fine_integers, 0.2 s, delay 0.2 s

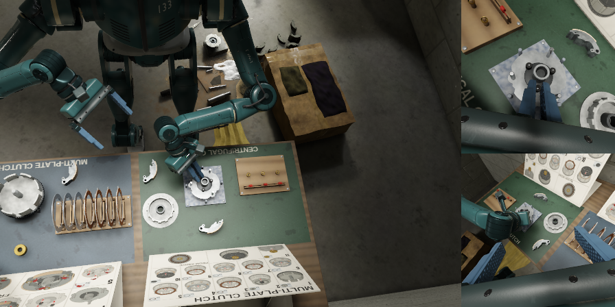R 418 -95 1108, 47 58 -67, 78 -63 1, 110. L 493 129 871, 46 43 -78, 69 -72 1, 9. Base. Camera 870 35 2036, -35 17 -92, 13 98 13
41816,-9478,110771,-23311,-11256,-10503,11000,49321,12929,87067,-25576,-10289,-9096,877,0,0,0

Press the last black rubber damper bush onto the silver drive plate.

41805,-9473,110763,-23310,-11258,-10504,11000,49307,12940,86166,-25589,-10290,-9089,14,-2,-5,0
